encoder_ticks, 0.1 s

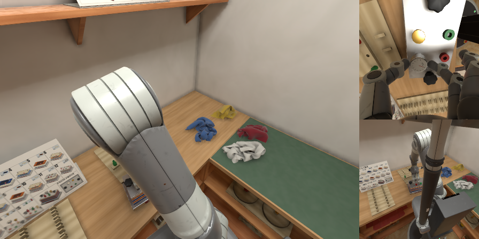R joints -36 20 -33 124 3 50 162, 476 50 1027, -5 0 -100, -100 5 5, 40, tips 0 -34 176, 30 95 176, 0 30 178, -30 95 176. Torso joints 841. Base. Head -35 41. Camera 9 109 1718, 62 -43 -66, -57 -82 0
1643,2279,1677,3453,2083,2621,3890,40,0,-34,176,30,95,176,0,30,178,-30,95,176,841,0,0,2048,1654,2517

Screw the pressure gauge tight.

1643,2279,1676,3453,2083,2620,3890,45,0,-36,176,30,106,170,0,33,178,-30,107,170,841,0,0,2048,1655,2517
